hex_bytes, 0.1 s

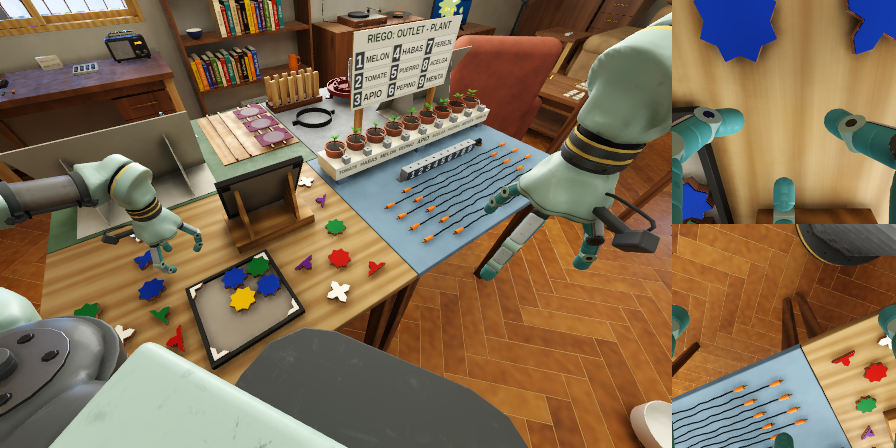R 278 313 247, 0 100 0, -92 0 39, 142, tips 0 -82 147, 71 41 147, -71 41 147. L -403 546 397, 0 100 0, -87 0 49, 67, tips 0 42 146, 36 -21 147, -36 -21 147. Base. Head 23 47. Camera 600, 0 74 68, 100 0 0

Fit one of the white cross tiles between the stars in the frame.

8008008008008008000008008008008008008008008008007E394B8028077F67AE860800800800800800800800800800800800800800800
